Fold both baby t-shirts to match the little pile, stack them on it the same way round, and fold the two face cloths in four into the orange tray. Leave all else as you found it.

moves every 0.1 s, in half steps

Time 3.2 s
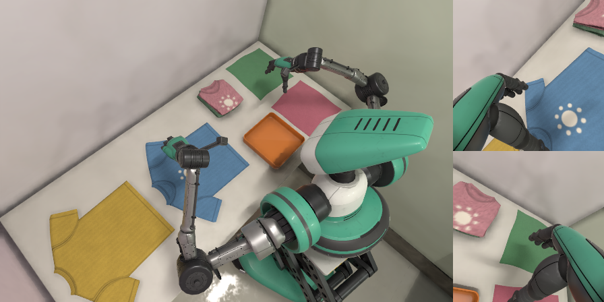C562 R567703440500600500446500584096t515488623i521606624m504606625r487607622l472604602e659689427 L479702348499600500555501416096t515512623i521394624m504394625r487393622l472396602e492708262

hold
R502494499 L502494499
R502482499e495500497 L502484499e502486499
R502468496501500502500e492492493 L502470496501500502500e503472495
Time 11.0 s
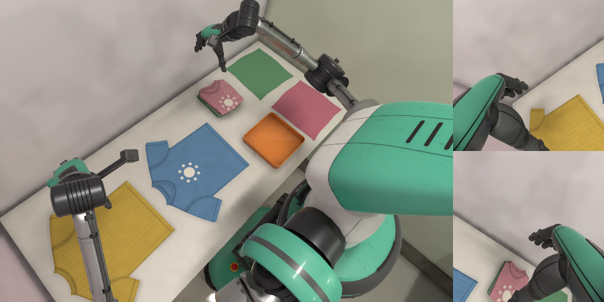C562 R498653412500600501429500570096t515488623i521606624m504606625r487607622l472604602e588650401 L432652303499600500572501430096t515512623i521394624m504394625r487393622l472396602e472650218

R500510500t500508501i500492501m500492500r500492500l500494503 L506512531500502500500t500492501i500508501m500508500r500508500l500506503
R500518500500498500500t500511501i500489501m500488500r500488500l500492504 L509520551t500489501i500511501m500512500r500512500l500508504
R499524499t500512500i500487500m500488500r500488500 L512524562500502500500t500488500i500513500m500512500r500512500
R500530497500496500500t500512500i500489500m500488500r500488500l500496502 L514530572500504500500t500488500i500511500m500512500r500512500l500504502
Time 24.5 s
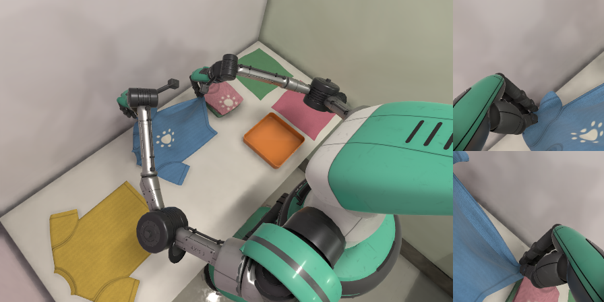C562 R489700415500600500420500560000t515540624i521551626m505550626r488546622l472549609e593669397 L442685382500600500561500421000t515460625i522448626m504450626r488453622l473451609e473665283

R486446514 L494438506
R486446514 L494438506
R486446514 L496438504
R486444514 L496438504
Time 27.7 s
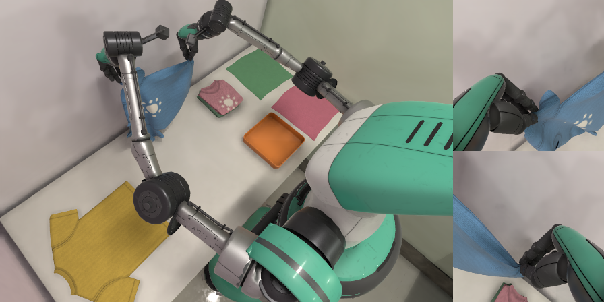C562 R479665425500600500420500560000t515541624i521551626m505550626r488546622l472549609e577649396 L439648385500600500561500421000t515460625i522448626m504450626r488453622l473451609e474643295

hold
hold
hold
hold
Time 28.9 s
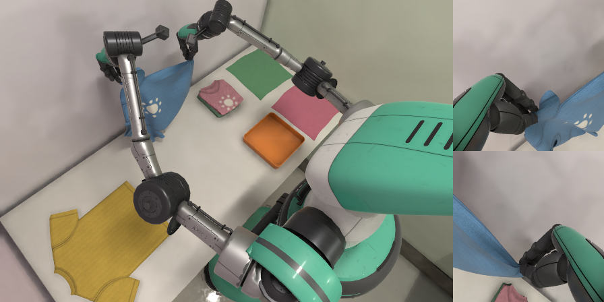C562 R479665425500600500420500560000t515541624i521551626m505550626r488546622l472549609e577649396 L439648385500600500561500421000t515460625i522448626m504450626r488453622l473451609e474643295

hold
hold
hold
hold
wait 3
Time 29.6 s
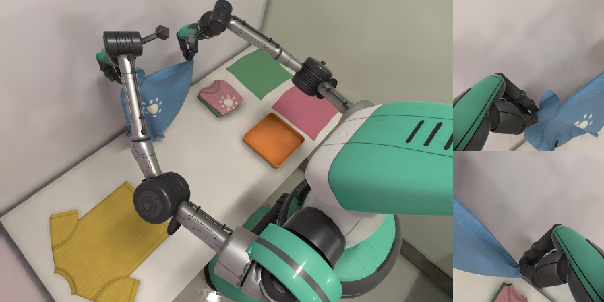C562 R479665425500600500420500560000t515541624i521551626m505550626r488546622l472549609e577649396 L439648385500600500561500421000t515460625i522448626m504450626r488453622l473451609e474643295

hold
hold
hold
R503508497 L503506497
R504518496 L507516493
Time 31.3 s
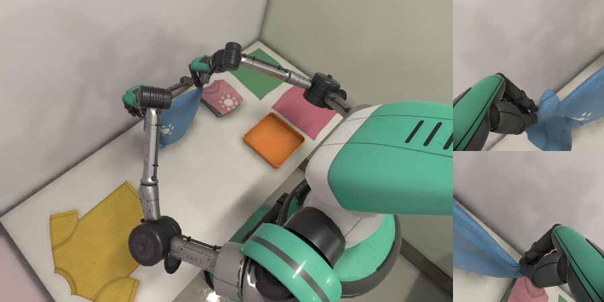C562 R489689415496600503420495559000t515541624i521551626m505550626r488546622l472549609e592665398 L452672372496600504562506421000t515460625i522448626m504450626r488453622l473451609e470665276

R524532473503500503500 L529532470504498501500
R526530473501500504500e540516502 L528532468
R526530473503498503500 L529532467503500503500
R526530473503500503500 L529532467503500503500
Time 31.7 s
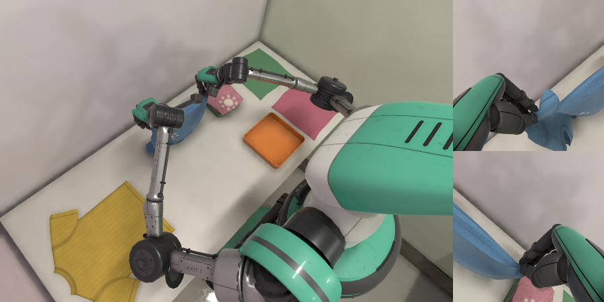C562 R494695410494600505420492559000t515541624i521551626m505550626r488546622l472549609e600669399 L458679365494600507562509422000t515460625i522448626m504449626r488453622l473451609e470671268

R526530473503500503500 L531532468503498503500
R526528473503500503500 L529532467
R525530474503500503500 L531532468503500503500
R525530474501500504500 L529532467504500501500
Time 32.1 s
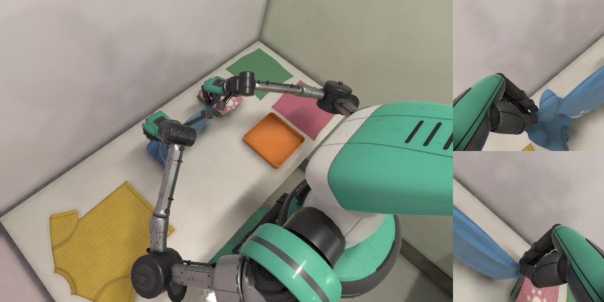C562 R499701404491599507420488559000t515541624i521551626m505550626r488546622l472549609e606673398 L464685359491599509563513423000t515460625i522448626m504449626r488453622l473451609e472676260

R524530473501500504500 L531532468504498501500
R525530474503500503500 L528532468503498503500e506510459
R525532474503500503500 L528534471e505506460
R525534474503500503500 L526534470501500501500
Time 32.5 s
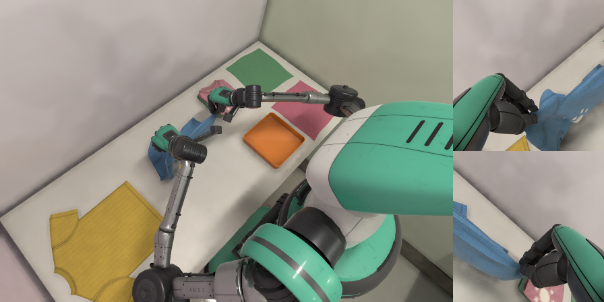C562 R504707399488599509421485559000t515541624i521551626m505550626r488546622l472549609e613675396 L470692353490599511563515424000t515460625i522447626m504449626r488453622l473451609e473678251

R525536471503500503500 L529534470503500503500
R525534474503500503500 L528534468503498503500
R525532474503500503500 L528534468503498503500
R526534473503498503500 L526534470
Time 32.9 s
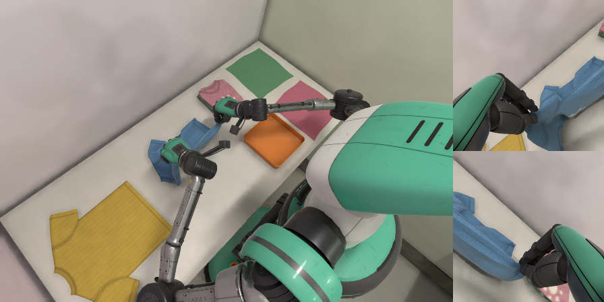C562 R510714394486598511421482559000t515541624i521551626m505550626r488546622l472549609e619678394 L475699347488598513563518425000t515460625i522447626m504449626r488453622l473451609e476680243

R526534473503498503500 L528534471503500503500
R525534471503500503500 L528534471503500503500
R524532473 L528534468503498503500
R525532474503500503500 L528532468504498501500
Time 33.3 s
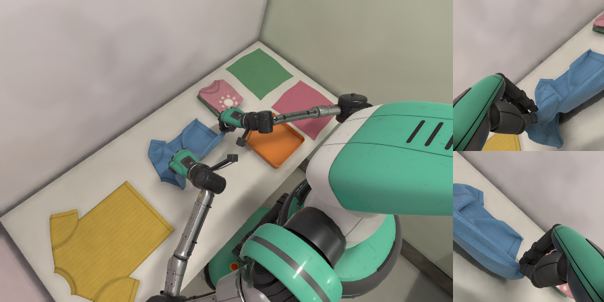C562 R515721388484598512421479558000t515541624i521551626m505550626r488546622l472549609e625680392 L481706341485598516564521426000t515460625i522447626m504449626r488453622l473451609e478682236

R525530474503500503500e527502492 L526532470504498501500
R526530473503500503500 L528534471503498503500
R525528474503500503500 L529534470
R525528474503500503500 L529534470503500503500
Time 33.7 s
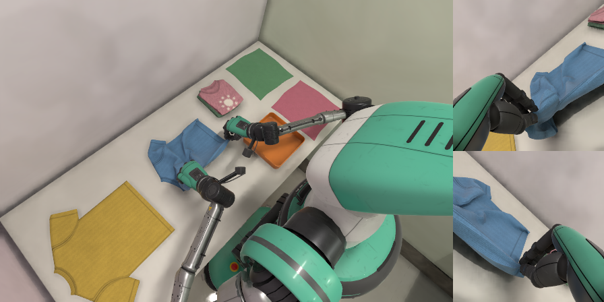C562 R520727383481597514422476558000t515541624i521551626m505550626r488546622l472549609e630681390 L487713336484597517564524427000t515460625i522447626m504449626r488453622l473451609e482682229

R524526476501500504500 L528532468503500503500
R525524474501500504500 L529532470503498503500
R525522474503500503500 L529532470503498503500
R524522476504500504500 L529532470504498504500e512498473
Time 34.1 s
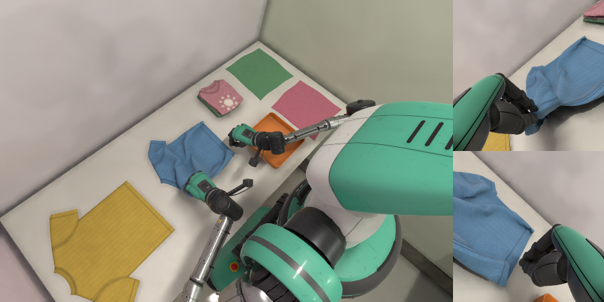C562 R525732378478596516423473557000t514546622i521549625m505549625r488546622l472549609e635682387 L493720330481596520564527428000t515460625i522447626m504449626r488453622l473451609e485682223

R524520476504500504500 L531532468504498504500e512498476
R524520476504500504500 L531532468503498503500
R524518476504500504500 L531532468503498503500
R524518476i499484492m500493495r500504500l500504500 L529532470503498503500
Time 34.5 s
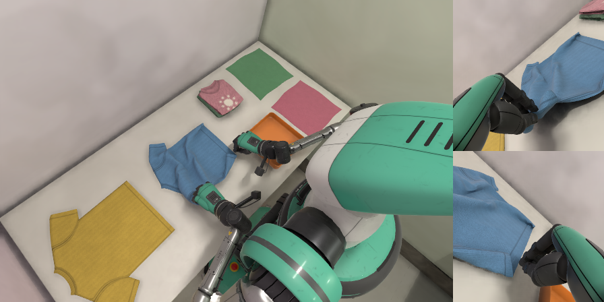C562 R530736374475595519424469557000t513546622i521550625m505549625r488546622l472549609e639683385 L499726324478595522564531430000t515460625i522447626m504449626r488453622l473451609e488682218

R521516478503500503500 L528530471503498503500
R518514481503500503500t505519490i499486493m500494496 L525526474503498503500
R515512484503500503500t504510495i501490496m500497498 L519520480503498503500
R511508488t503501498i503494498m500499499 L515514484
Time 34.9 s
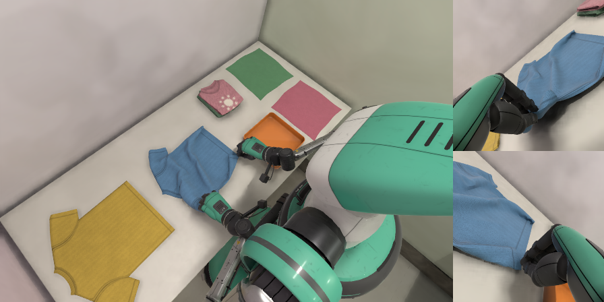C562 R533738370473594520424466556000t513547621i520552626m503549625r488550622l472553609e642684383 L504731319476594524564534431000t515460625i522447626m504449626r488453622l473451609e491683215

R506504494t502494501i503498500m500501501 L508508491
Ri501499500
L500500500
hold
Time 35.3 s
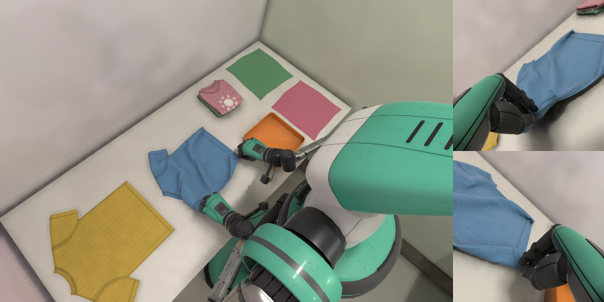C562 R534739370473594520424466556000t513541622i522550626m503551626r488550622l472553609e642684382 L504732318476594524565534431000t515460625i522447626m504449626r488453622l473451609e492683214

L500500500503500500500
Rt501500500m501499499
L500500500500500500500
hold
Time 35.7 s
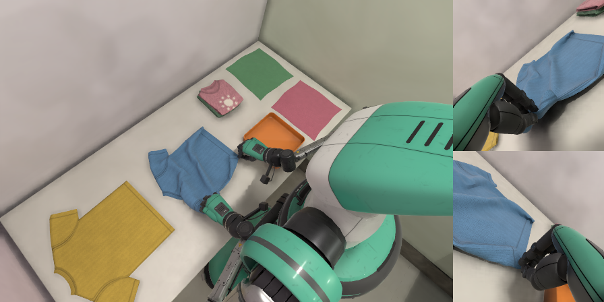C562 R534739370473594520424466556000t513541622i522550625m504550625r488550622l472553609e642684382 L504732318476594524565534432000t515460625i522447626m504449626r488453622l473451609e492683214

L500498500
Rt501501500
R500496500
R497484500499496499500t501499501i500503501m500501500r500502500l500502500e497488511
R493466502497494497500t501495501i500508502m500505500r500506500l500505500e495482520
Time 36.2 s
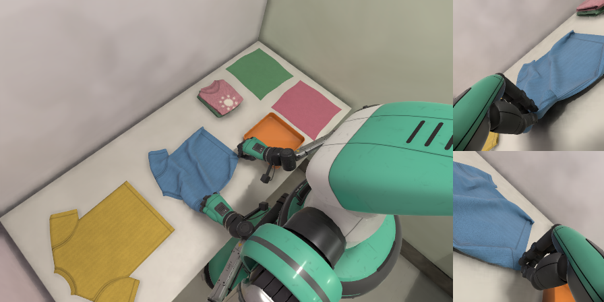C562 R533737370474594519423467555000t514541623i522551626m504551625r488551622l472553609e642683383 L504732318476594524565534432000t515460625i522447626m504449626r488453622l473451609e492683214

R484448499494492494500t501492501i500509501m500508500r500509500l500509500
R477436498493490493500i499506500m500508500
R470444496493486490500i500505499
R463462495493482490500t500499501
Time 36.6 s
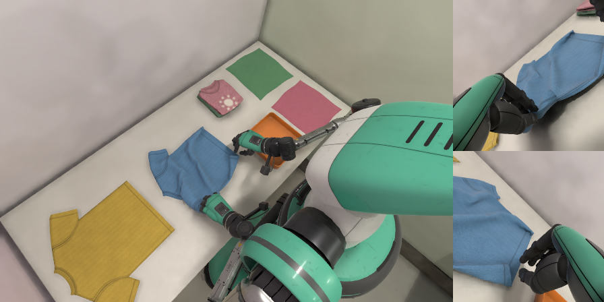C562 R529726369478597513417474550009t514533623i521556627m504559625r488559622l472562609e639680387 L504732318476594524565534432000t515460625i522447626m504449626r488453622l473451609e492683214

R453480488493480490500i500505499
R445490483496480493500t501501501i500503499
R436496477497480492500
R430498472497478492500
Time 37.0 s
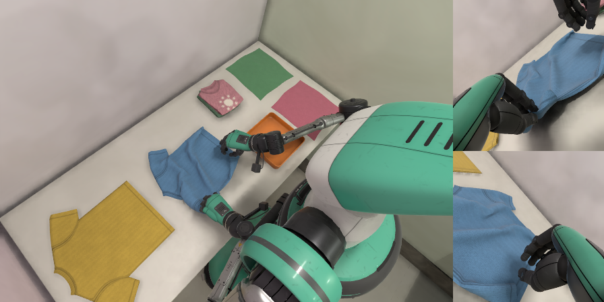C562 R517724364483598508409481538011t515534624i521559625m504559625r488560622l472562609e628683389 L504732318476594524565534432000t515460625i522447626m504449626r488453622l473451609e492683214

R423498467498478493500e418516504
R420498465497478494500
R419498463496480493500
R417498462496480493500
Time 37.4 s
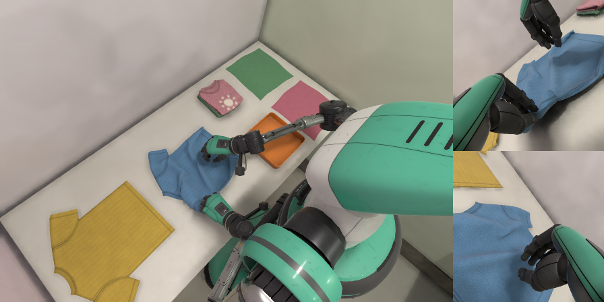C562 R501724356488599504404487524010t515534624i521559625m504559625r488560622l472562609e610686389 L504732318476594524565534432000t515460625i522447626m504449626r488453622l473451609e492683214

R417498462497478494500
R419498463497478494500
R426498467497480494500
R429500470497482494500e425486486
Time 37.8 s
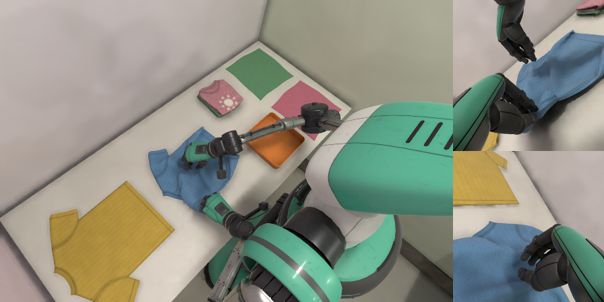C562 R486724349493600500401493509010t515534624i521559625m504559625r488560622l472562609e592686385 L504732318476594524565534432000t515460625i522447626m504449626r488453622l473451609e492683214

R433510471500484494500
R436522474501486496500
R439534474500488497500
R440544476499488496500
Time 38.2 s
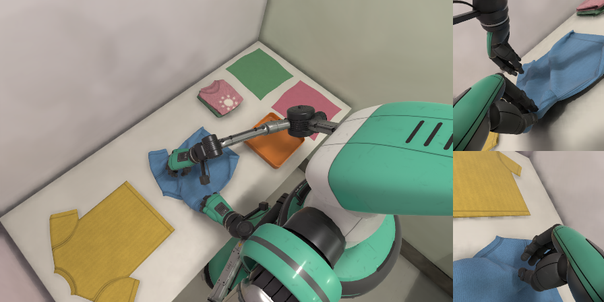C562 R473729342497600500400497499010t515534624i521559625m504559625r488560622l472562609e579684379 L504732318476594524565534432000t515460625i522447626m504449626r488453622l473451609e492683214

R444548477500488497500
R450546480500490497500
R462540485500492497500
R472532489500494500500
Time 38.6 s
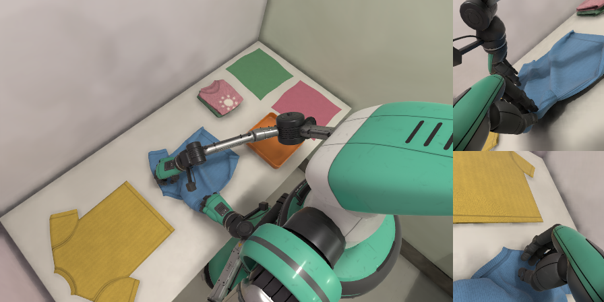C562 R464738338500600500400500491010t515534624i521559625m504559625r488560622l472562609e568684371 L504732318476594524565534432000t515460625i522447626m504449626r488453622l473451609e492683214

R483518495
hold
R500500500500500500500
hold
hold
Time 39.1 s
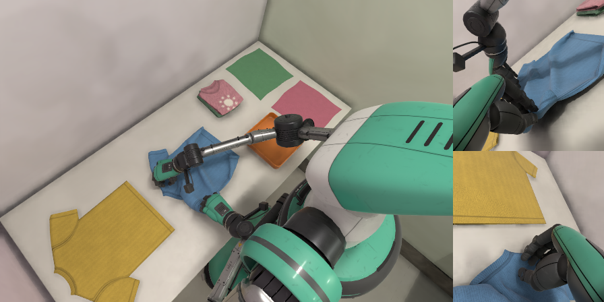C562 R462740337500600500400500490010t515534624i521559625m504559625r488560622l472562609e566684369 L504732318476594524565534432000t515460625i522447626m504449626r488453622l473451609e492683214

hold
R501502501
hold
R501502501
R500502500
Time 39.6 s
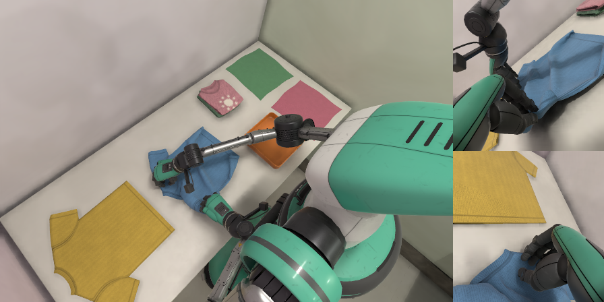C562 R462740338500600500400500490010t515534624i521559625m504559625r488560622l472562609e567684369 L504732318476594524565534432000t515460625i522447626m504449626r488453622l473451609e492683214

R500504500
hold
R500502500
R500502500
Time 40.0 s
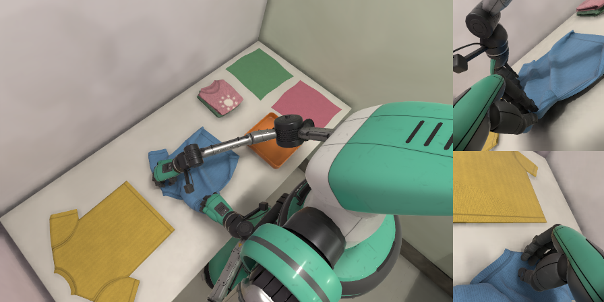C562 R462741338500600500400500490010t515534624i521559625m504559625r488560622l472562609e567684368 L504732318476594524565534432000t515460625i522447626m504449626r488453622l473451609e492683214

R500504500
hold
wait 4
R500500500
R497502500
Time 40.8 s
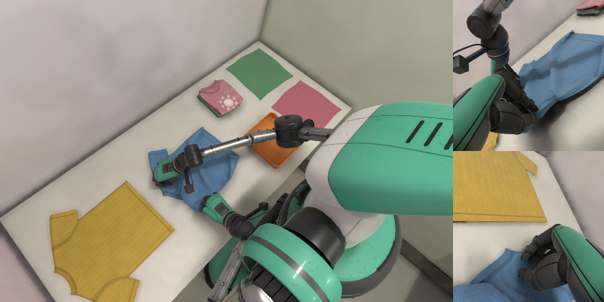C562 R462742338500600500400500490010t515534624i521559625m504559625r488560622l472562609e567684368 L504732318476594524565534432000t515460625i522447626m504449626r488453622l473451609e492683214

R493502499
R487502499
R486502500
R484502499
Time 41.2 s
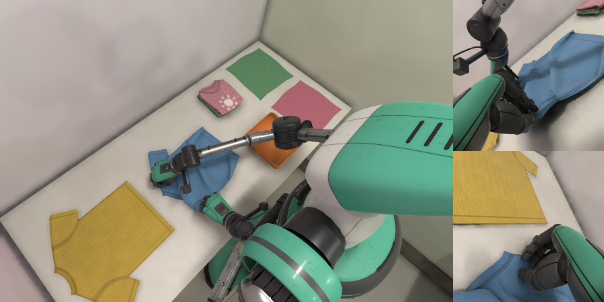C562 R460742337500600500400500490010t515534624i521559625m504559625r488560622l472562609e565683366 L504732318476594524565534432000t515460625i522447626m504449626r488453622l473451609e492683214

R484502499
R483502500
R483502500
R482502499
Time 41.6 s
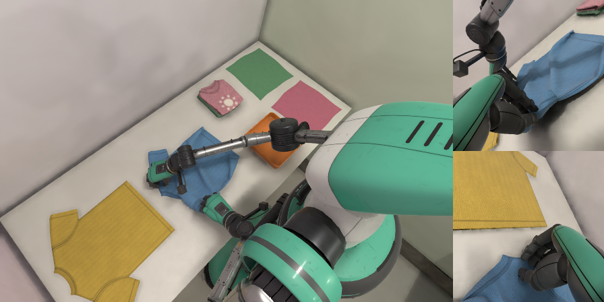C562 R456743337500600499400500490010t515534624i521559625m504559625r488560622l472562609e562682363 L504732318476594524565534432000t515460625i522447626m504449626r488453622l473451609e492683214

R483502500
R484502499
R484504499
R482504499
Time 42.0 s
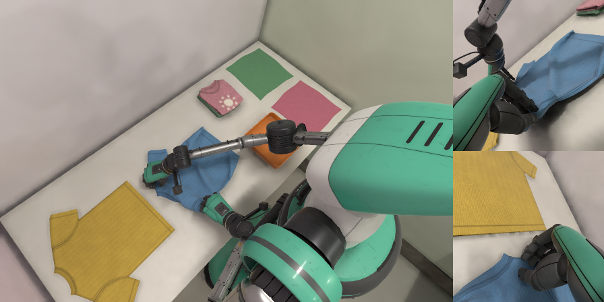C562 R453743337500600499401500490010t515534625i521559625m504559625r488560622l472562609e558680360 L504732318476594524565534432000t515460625i522447626m504449626r488453622l473451609e492683214

R483504500
R486502500
R486502500
R489502500
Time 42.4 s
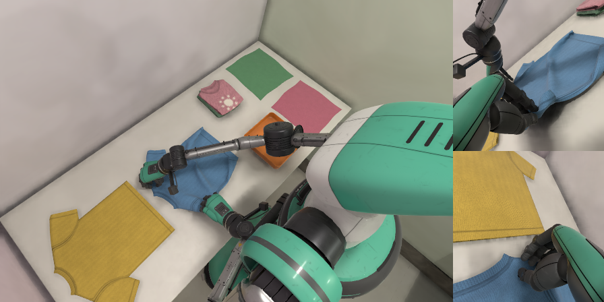C562 R450743336500600499401500490011t515534625i521559625m504559625r488560622l472562609e555678357 L504732318476594524565534432000t515460625i522447626m504449626r488453622l473451609e492683214

R492502500m500501501
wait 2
Rt499501499
Rm500502500
hold
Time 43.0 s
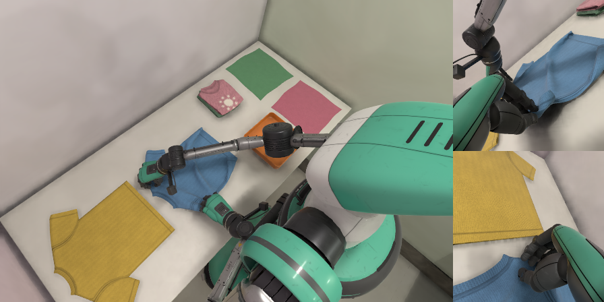C562 R449743336500600500401500490011t515534624i521559625m504559625r488560622l472562609e554677356 L504732318476594524565534432000t515460625i522447626m504449626r488453622l473451609e492683214

R501492501
R503476503r500499500l500499500e505492524
R506462506t500504499i500498500m500499500r500495500l500495500e508484538
R511456508500502500500t501507498i499497499m500497499e511478546
